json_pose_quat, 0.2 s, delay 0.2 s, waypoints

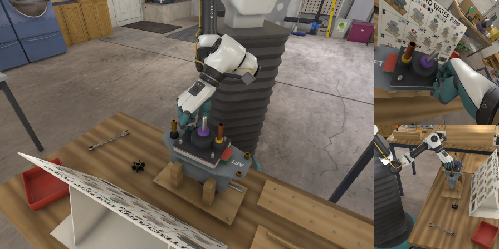R 444 -341 191, 0 0 -100, 35 -94 0, 2, tips 18 33 106, 18 58 108, 6 43 71, -10 40 63, -21 39 57. Base. Camera 891 -466 562, -77 18 -61, 22 98 1
{"arm": {"position": [0.444, -0.341, 0.191], "rotation": [0.000, 0.984, 0.179, 0.000], "gripper": 0.002, "thumb": [0.018, 0.033, 0.106], "index": [0.018, 0.058, 0.108], "middle": [0.006, 0.043, 0.071], "ring": [-0.010, 0.040, 0.063], "little": [-0.021, 0.039, 0.057]}, "base": [0.000, 0.000, 0.000]}

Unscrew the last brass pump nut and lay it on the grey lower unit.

{"arm": {"rotation": [0.000, 0.918, 0.396, 0.000], "gripper": 0.000, "thumb": [0.019, 0.045, 0.100], "index": [0.021, 0.046, 0.101], "middle": [0.006, 0.043, 0.069], "ring": [-0.010, 0.040, 0.061], "little": [-0.020, 0.039, 0.056]}}
